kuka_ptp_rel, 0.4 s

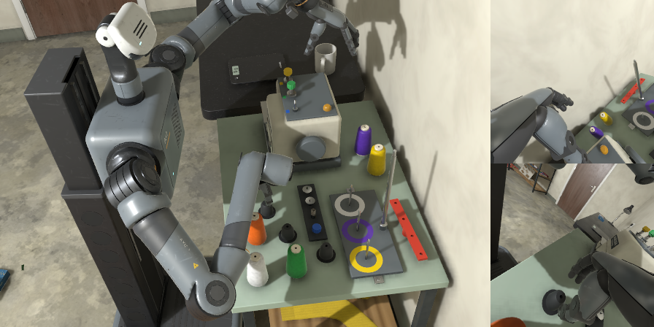R joints 35 47 -51 135 76 -72 -26, 351 12 68, 0 0 -100, -26 97 0, 51, tips 17 13 124, 27 80 125, 6 80 125, -16 81 121. L joints 69 76 -29 121 79 -98 57, 538 210 405, 0 0 -100, -100 0 0, 96, tips 17 13 122, 29 -106 123, 6 -107 125, -18 -107 121. Torso joints 565. Camera 430 -995 1184, -9 71 -70, 100 4 -8

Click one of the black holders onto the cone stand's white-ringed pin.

R: PTP_REL {A1 -0.20, A2 -0.12, A3 -0.63, A4 -0.57, A5 -0.17, A6 0.16, A7 -0.96}
R: GRIP(51.4)
